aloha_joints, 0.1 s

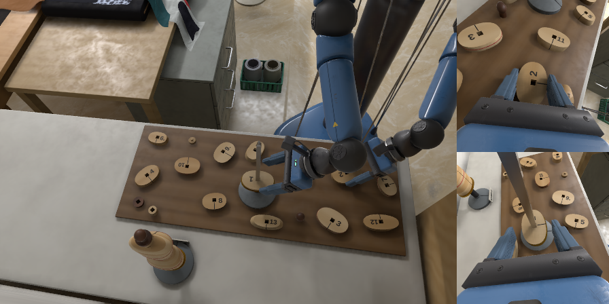R joints -31 36 43 -46 -89 -76, 609 -84 126, 27 -68 -68, -93 -37 0, 73. L joints 0 -13 90 45 -52 111, 447 95 27, 48 -55 -68, -75 -66 0, 57. Torso joints 803. Base. Camera 931 45 891, -38 -29 -88, -51 86 -6
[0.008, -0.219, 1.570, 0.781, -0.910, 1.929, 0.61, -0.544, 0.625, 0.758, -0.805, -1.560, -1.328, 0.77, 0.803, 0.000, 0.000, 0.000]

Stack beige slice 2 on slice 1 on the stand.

[0.007, -0.219, 1.571, 0.779, -0.910, 1.931, 0.50, -0.543, 0.626, 0.756, -0.806, -1.559, -1.327, 0.77, 0.803, 0.000, 0.000, 0.000]
